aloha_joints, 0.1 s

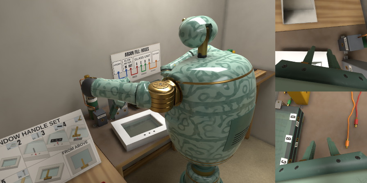R joints 99 35 -114 106 -147 113 -74, 470 -255 136, 16 -46 -87, -94 -34 1, 38. L joints 99 37 -113 106 -149 114 -76, 475 263 143, 18 47 -86, 94 -35 1, 38. Torso joints 402. Base. Camera -446 674 749, 75 -50 -43, -59 -80 -9
[1.732, 0.643, -1.968, 1.858, -2.602, 1.987, -1.318, 0.35, 1.732, 0.617, -1.989, 1.851, -2.566, 1.964, -1.287, 0.35, 0.402, 0.000, 0.000, 0.000]

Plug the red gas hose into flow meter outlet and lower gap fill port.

[1.733, 0.641, -1.969, 1.860, -2.602, 1.990, -1.316, 0.35, 1.732, 0.621, -1.989, 1.854, -2.567, 1.963, -1.287, 0.35, 0.402, -0.010, -0.031, 0.000]
